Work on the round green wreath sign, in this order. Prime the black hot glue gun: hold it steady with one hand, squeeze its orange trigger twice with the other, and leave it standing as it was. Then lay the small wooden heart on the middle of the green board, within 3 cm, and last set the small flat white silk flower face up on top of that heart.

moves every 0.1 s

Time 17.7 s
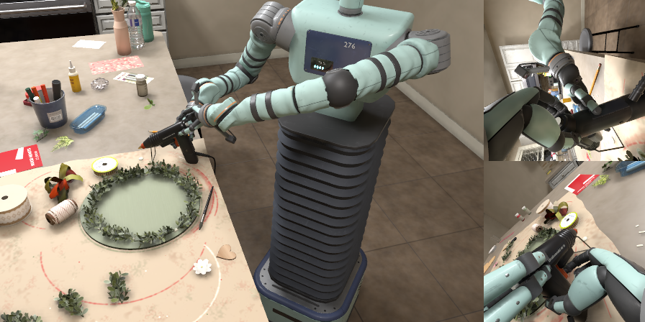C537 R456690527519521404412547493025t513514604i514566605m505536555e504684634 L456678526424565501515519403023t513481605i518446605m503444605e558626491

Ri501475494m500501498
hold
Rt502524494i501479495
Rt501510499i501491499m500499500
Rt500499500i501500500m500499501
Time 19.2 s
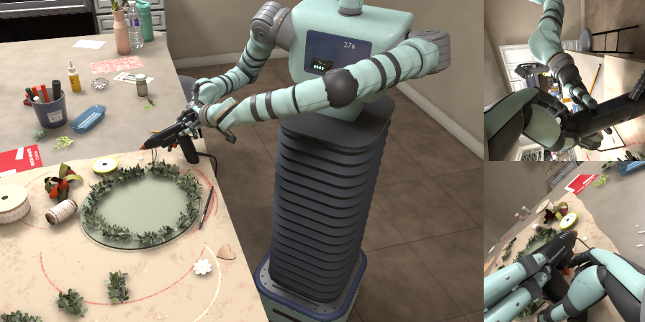C537 R456691527519521404412547493052t513497605i512587605m505536561e504684635 L456678526424565501515519403024t513482605i518446605m504444605e558625491

Rt500501500i500499500
Ri500499500m500500501
R500497506i500499500
R498495514
R497493520
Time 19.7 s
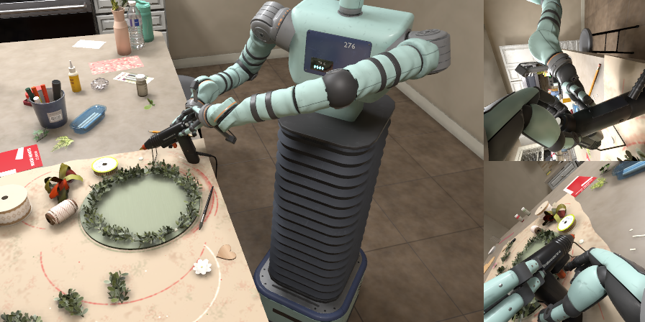C537 R455690531519521404412547493048t513498605i512580606m505536562e504682637 L456678526424565501515519403024t513482605i518446605m504444605e558625491

R498492524i500502499
R498491525i500501499
R497492523i500501499
R498495515i500501499
Ri500502499
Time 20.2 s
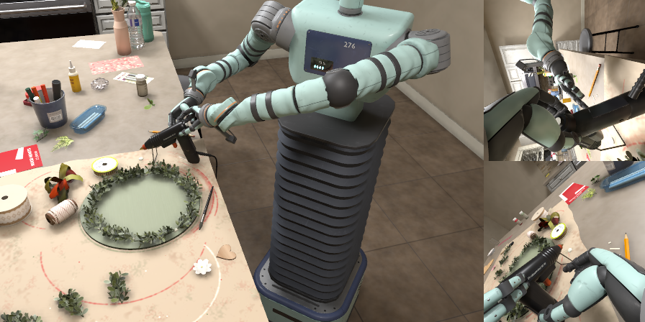C537 R453687542519521404412547493047t513498604i513577607m505536562e505672648 L456678527424565501515519403024t513482605i518446605m504444605e558626491

Ri500503498
R502498500i500504498
Ri500504498 Lt500487497i499506498m500506498
Ri500504498 Lt500495499i500503499m500503499
Lt500501500i500499500m500499500
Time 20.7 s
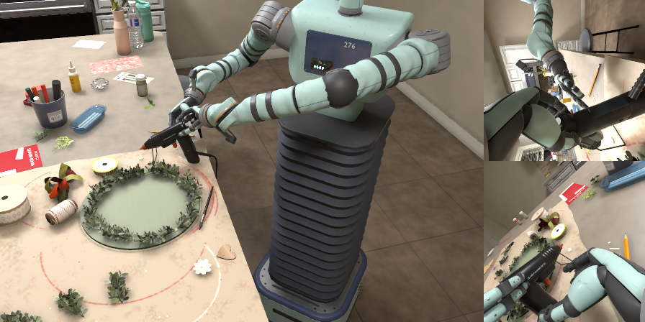C537 R453687542519521404412547493047t513498604i513577607m505536562e505672648 L456678526424565501515519403025t513482605i518446605m504444605e558626491

Lt500501500i500499500
Ri500503498 Lt500501500i500498500m500498500
Ri500503498 Lt500502500i500498500m500498500
Ri500503498 Lt500504500i500495500m500495500
Ri500504498 Lt500508500i500487500m500490500
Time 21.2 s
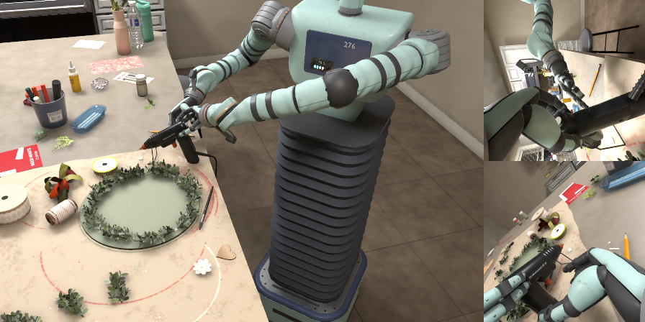C537 R453687542519521404412547493047t513498604i513577607m505536562e505672648 L456678526424565501515519403034t513486605i518440605m504439605e558625491

Ri500504498 Lt500511500i500481500m500486500
Ri500504498 Lt499508500i500485500
Ri500504498 Li500494500
Ri500503498 Li500501500
Ri500503498
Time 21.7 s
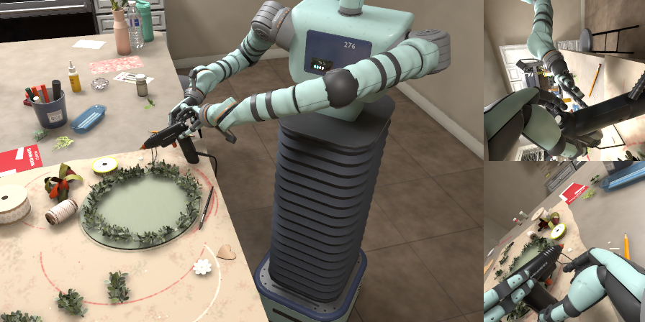C537 R453687542519521404412547493047t513498604i513577607m505536562e505672648 L456678526424565501515519403056t513495605i518426605m504427605e558625491

Ri500503498
Ri500504498
Ri500504498 L506490500
R501498500500499501500i500504498 L512478500
R494492503503497504500i500504498 L520468497500499501500
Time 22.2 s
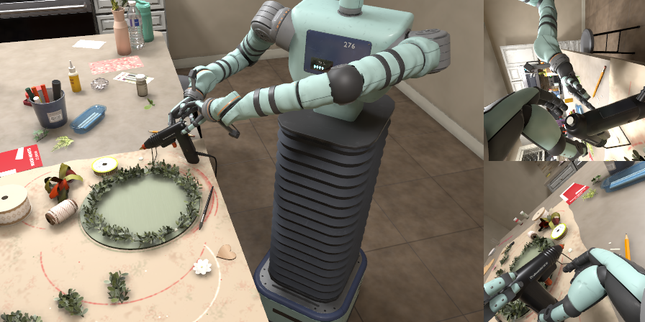C537 R453686542520522404412546492047t513498604i513577607m505536562e504672648 L459672526424565501515519403056t512495605i518427605m504427605e559621487

R485485506506495508500i500504498 L527462493500498501500
R477477507509492512500i500503498 L533467485500495500500
R470470507512490516500i500503498 L539477476500493499500
R473464496514488519500i500503498 L542484471500492500500
R480460483515487520500i500504498 L542488469500491500500
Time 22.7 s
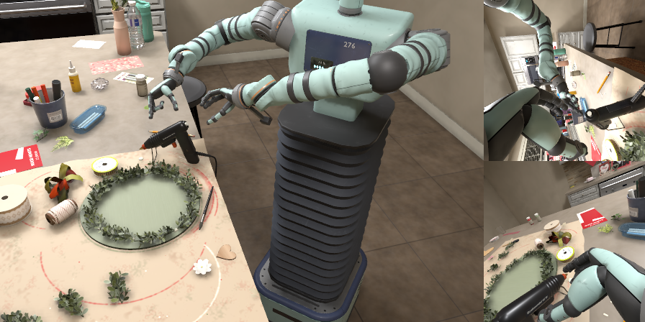C537 R439672542527548416404522482047t513498604i513577607m505536562e483652651 L479658515424565491527518405056t512495605i518427605m504427605e577605471

R485458475515487521500i500504498 L542489468501490500500
R488459472515488520500i500504498 L542488468501490500500
R496465465514492515500i500504498 L543488469500491499500
R504472459511497510500i500503498 L542489470500491499500
R507480464507500506500i500503498 L534492475500492500500
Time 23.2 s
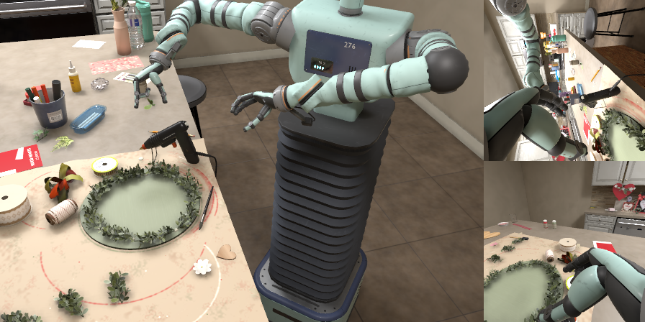C537 R436655524521574436405501470047t513498604i513577607m505536562e459627635 L502653498427565478544519412056t512495605i518427605m504427605e602598460

R508488474505502503500i500503498 L526495481500494500500
R508492479504503501500i500504498e487464473 L521495485500495499500
R508493480503502501500i500504498e490464473 L519495487500495499500
R507492480503503501500i500504498e489484473 L520495486500495500500
R507490477503503501500i500504498e485516471 L523495483500495500500
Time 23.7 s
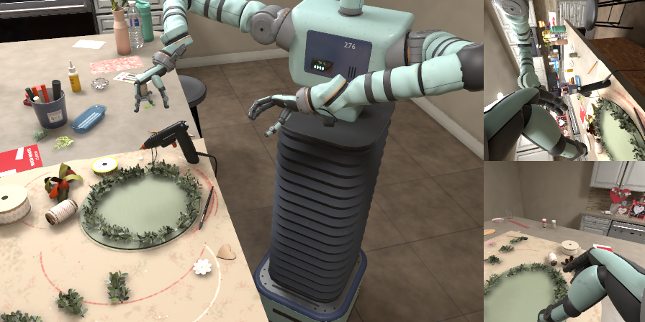C537 R439652511515579440403500475047t513498604i513577607m505536562e452610619 L513651489430565470553519417056t512495605i518427605m504427605e616596458

R510490473504502501500i500504498e482533467 L525495482500494500500
R512491470504503501500i500503498e484527459 L527494481500494500500
R518492464504505501500i500503498 L533494476500492500500
R525494459504506501500i500503498 L539494471500490500500
R533497461501507501500i500504498e494490442 L540493470500490500500
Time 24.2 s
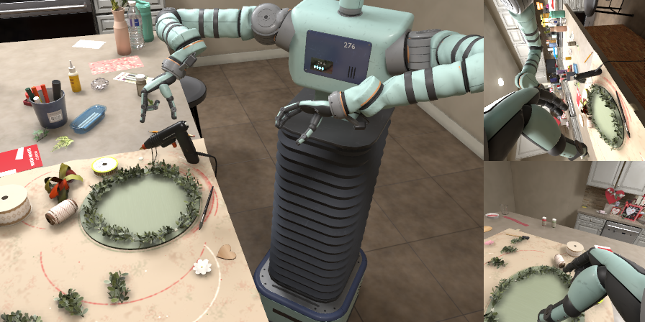C537 R448649492510583445401501484047t513498604i513577607m505536562e444624593 L531648476435565460565519426056t512495605i518427605m504427605e637593460

R536502467499509501500i500504498e500458447 L539495472500491500500
R537506472498510501500i500504498e508449445 L539495473500491500500
R537508473498511500500e516451440 L540495471500490500500
R537509473498511500500e524464435 L541496469499489499500
R538511472498511501500i500503498e527480437 L541496469499489499500
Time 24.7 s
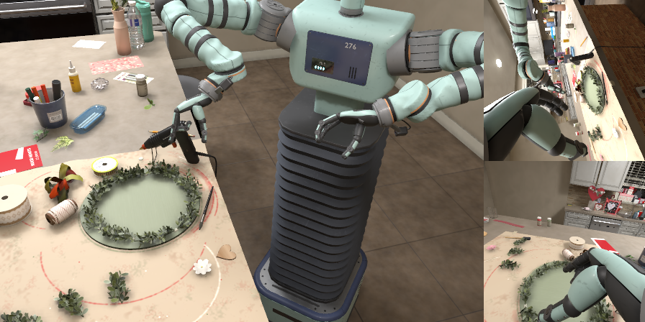C537 R469654475497581441400499504047t513498604i513577607m505536562e450601561 L554646459444565448578519440056t512495605i518427605m504427605e660592470

R538514471498511500500i500503498e532492438 L541496469500489500500
R538517472498511500500i500503498e538494442 L541496469500489500500
R537518473498510500500i500504498e545494446 L541496469500489499500
R537518473498510500500i500504498e549498451 L540495470500489499500
R532515477498509500500i500504498e545501460 L535495474500490500500e518503519
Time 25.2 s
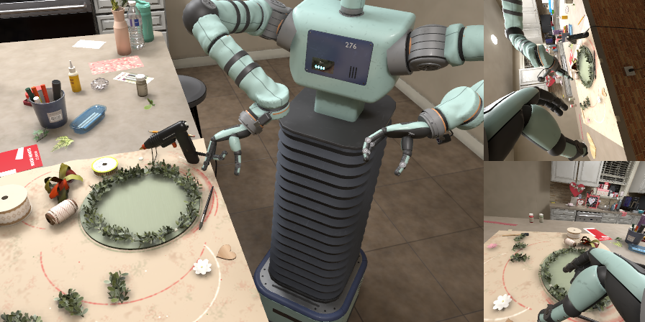C537 R489664459484578440403499525047t513498604i513577607m505536562e474597530 L577644441455565438588520457056t512495605i518427605m504427605e676590485

R525512482498506500500i500504498e537503472 L528496480499492499500e516512514
R520511485498505500500i500504498e532506478 L523497483500493499500e513515511
R518509487499505500500i500503498e531506483 L520496484500493499500
R516508489499504500500i500503498e527506485 L517497487499494499500e508510508
R509504494499503500500i500503498e516504492 L511497493
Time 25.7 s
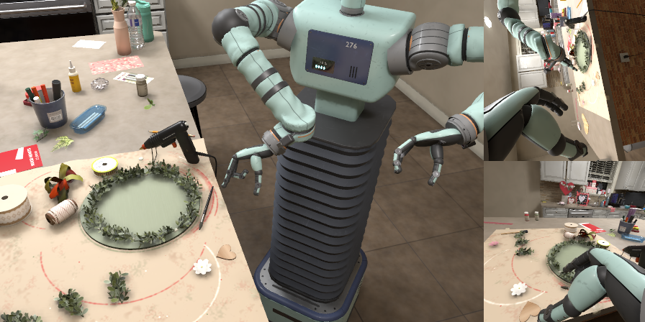C537 R500671451478577440406499534047t513498604i513577607m505536562e492599518 L590644432464565433593519468056t512495605i518427605m504427605e684597492

R503501500i500504498e506503496 L504499498500499500500
Ri500504498e501500500
Ri500504498 L499497503
Ri500504498
R500498501i500503498
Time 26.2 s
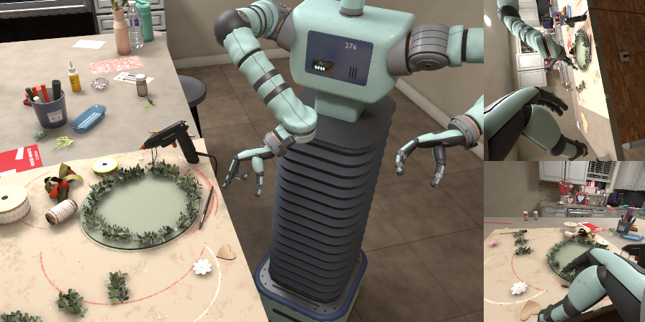C537 R500671451477577440406499535047t513498604i513577607m505536562e494600518 L590644431464565433593519468056t512495605i518427605m504427605e684598492

Ri500503498
Ri500503498
R499499502i500504498 L499497503
R498499502i500504498 L498497504
Ri500504498 L498497504
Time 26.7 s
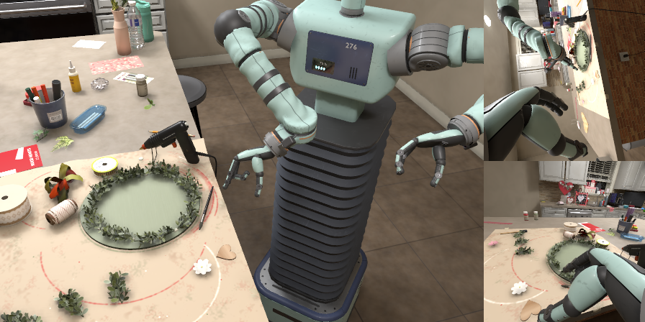C537 R500671451477577440406499535047t513498604i513577607m505536562e493600518 L590644432464565433593519468056t512495605i518427605m504427605e684598492

Ri500504498
Ri500504498
Ri500503498
R500500502i500503498 L500499503
R499505502i500503498e503501498 L500504503e500505499
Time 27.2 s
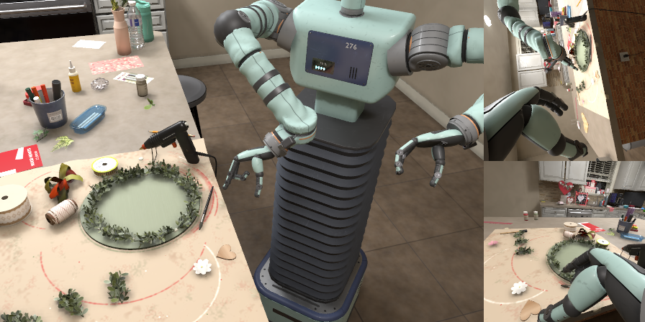C537 R500671451477577440406499535047t513498604i513577607m505536562e493600518 L590644432464565433593519468056t512495605i518427605m504427605e684598492

R499513501i500504498e506505497 L499512502e500514498
R500520501i500504498e506512495 L499519501e499521497
R499523501500500499500i500504498e505515495 L499523500e499522497
R499519501i500504498e504513496 L499519501500500500500e500521498
R500514501500500500500i500503498e503512496 L499514502e501520500
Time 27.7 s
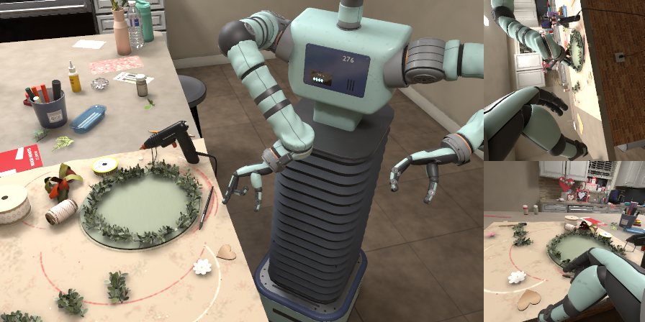C537 R500683451478577440406500535047t513498604i513577607m505536562e496606515 L590656431464565434593519468056t512495605i518427605m504427605e684608491

R500513502i500503498e502512496 L500512503e500518501
R500513502i500503498e502512496 L500512503e499516500
R500514502i500504498e502512496 L500513503e498514500
R499514501i500504498e502512496 L500514502e498512500
R499513501i500504498e501512496 L499513502e497510500
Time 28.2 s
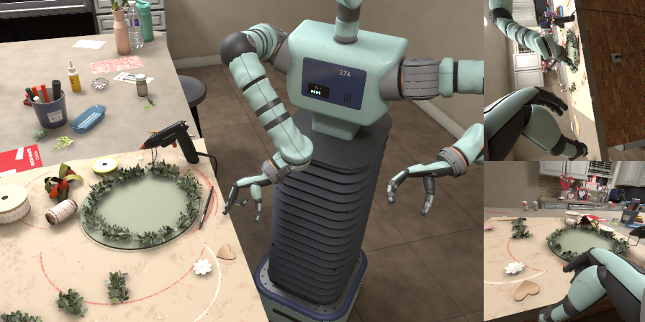C537 R500692451478577440406500535047t513498604i513577607m505536562e497612513 L590665432464566434593519468056t512495605i518427605m504427605e684617491

R500513502i500504498e502512496 L499513503e496509500
R500511502i500504498e503509496 L499511503e496508502
R500504502i500503498e504504498 L499503503e497505503
R500498502i500503498e504500499 Le498501502
Ri500503498
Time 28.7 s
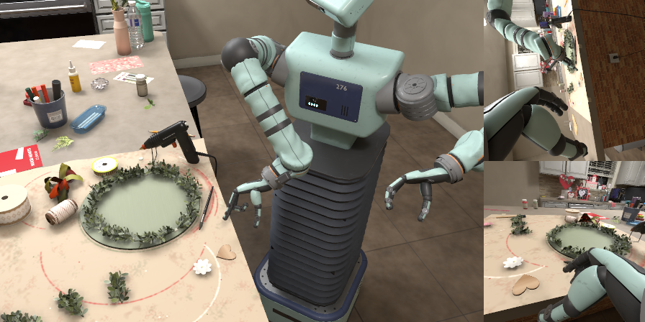C537 R500695451478577440406500535047t513498604i513577607m505536562e498615512 L590669432464565433593519468056t512495605i518427605m504427605e683620493

Ri500504498 L500498502
Ri500504498
Ri500504498
R499500501i500504498
Rt500498500i500506498
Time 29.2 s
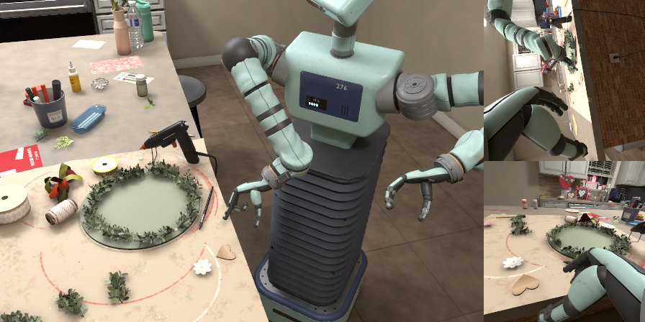C537 R500696451478577440406500535047t513498604i513577607m505536562e498615512 L590669432464565433593519468056t512495605i518427605m504427605e683620493

Rt500495500i500509498
Rt500493499i500511497
Rt500494499
hold
hold
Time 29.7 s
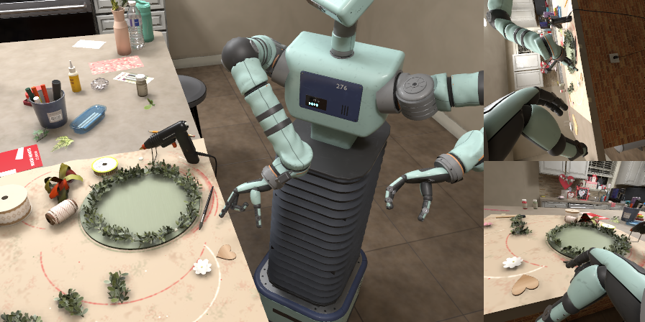C537 R500695451478577440406500535060t513490603i513588604m505536562e498615512 L590669432464565433593519468056t512495605i518427605m504427605e683620493

hold
R499499501i500499500
R497501497t500505501i500494501
R495503493t500509500i500489496
R493505490499500500500t500512495i500489491
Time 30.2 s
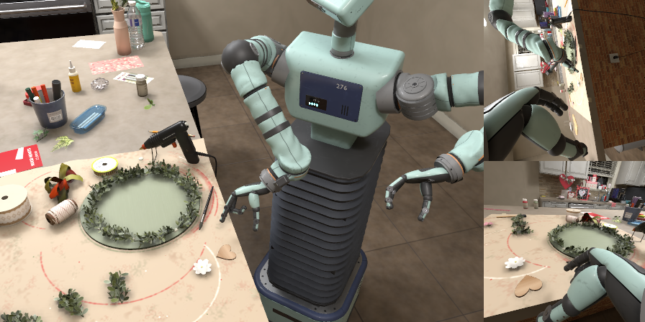C537 R499696449478577440406500535052t513494604i512580606m505536562e498616512 L590669432464565433593519468056t512495605i518427605m504427605e683620493

R492506488t500513488i500492488
R491505487t500511488i500494489
R491505487t500506498i500497499m500500499
R491506487t500499499i500500498m500501500
R491507487t500502498i500500499
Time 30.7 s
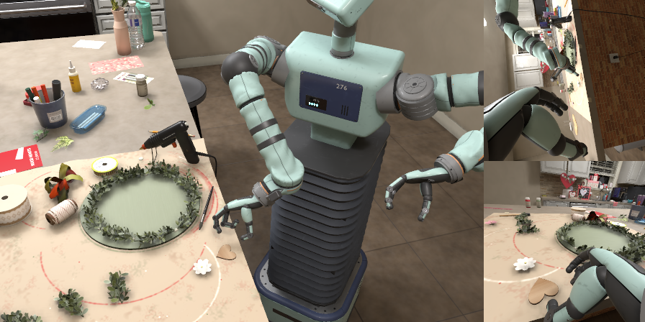C537 R494701440478577440406500535033t513508595i513570594m505537562e498623509 L590669432464565433593519468056t512495605i518427605m504427605e683620493

R492508488t500508497i501492497m500500499
R494510491499500500500t500499498i500499498m500500501
R496511494t500500499i500501500m500499500
R498511498t500498498i500503499m500500501
R499508500
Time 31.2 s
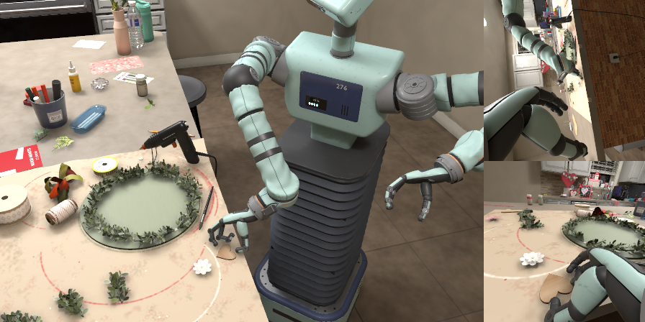C537 R491707436478577440406500535030t513510591i513568592m505536563e499630507 L590669432464565433593519468056t512495605i518427605m504427605e683620493

R499505501
R499503502
hold
hold
Rt499502500i499498501
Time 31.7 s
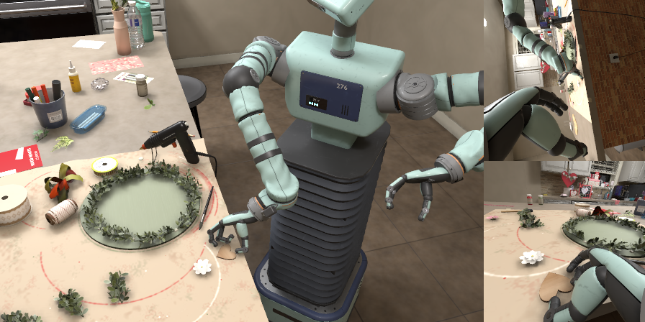C537 R491708436478576439406500535030t514510591i514568591m505537563e499631507 L590669432464565433593519468056t512495605i518427605m504427605e683620493

Rt499505500i499495501
hold
Rt499505500i500495501
R501502500500500500500i500495501
hold
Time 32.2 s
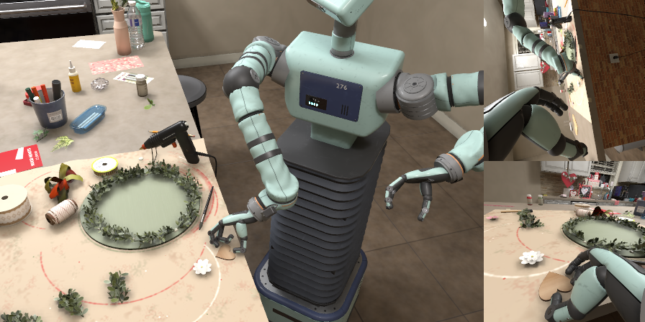C537 R491708436477576439406500535022t514515590i514563591m505537563e499632507 L590669432464565433593519468056t512495605i518427605m504427605e683620493

Rt499502500i500495501
Ri500495500
Rt499498500
Rt499497500i500495500
hold
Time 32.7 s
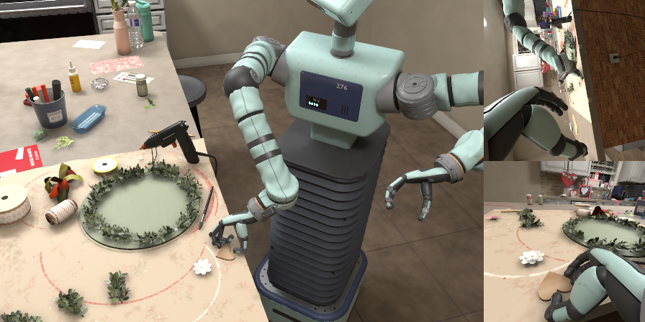C537 R491708436477576439406500535020t514515590i514557591m505537563e499632507 L590669432464565433593519468056t512495605i518427605m504427605e683620493

Ri501496501
Ri501496501
Ri500496501
Ri500495500
Ri500495500
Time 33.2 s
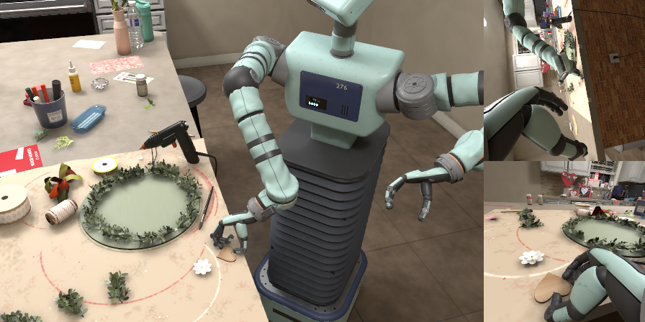C537 R491708436477576439406500535017t515514590i515551591m505537563e499632507 L590669432464565433593519468056t512495605i518427605m504427605e683620493

Ri500495500
Ri500496500
Ri501496500
Rt499500500i500499499m500500499
Rt499503500i501498499m500500498
